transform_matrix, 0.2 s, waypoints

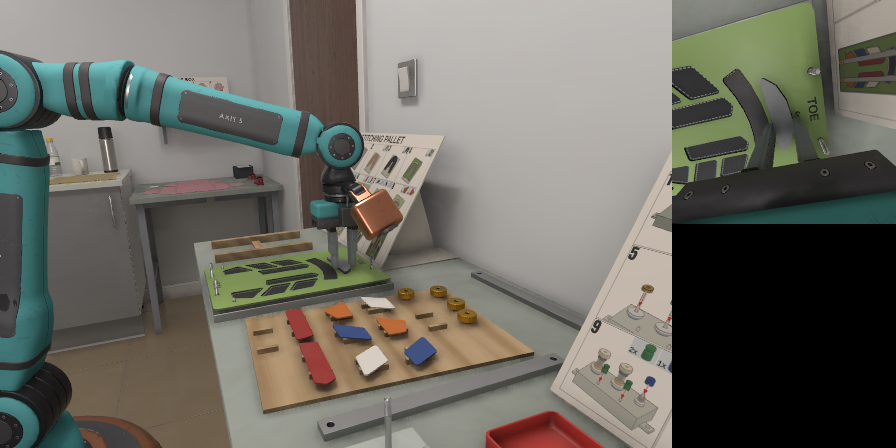R 617 -328 37, 0 0 -100, 95 -30 0, 25. Camera 112 -980 310, 58 78 -24, 79 -61 -4
matrix: 0.302 0.953 -0.001 0.617 0.953 -0.302 0.000 -0.328 0.000 -0.001 -1.000 0.037; gripper: 0.025

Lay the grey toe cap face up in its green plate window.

matrix: 0.302 0.953 -0.001 0.616 0.953 -0.302 0.000 -0.328 0.000 -0.001 -1.000 0.033; gripper: 0.022
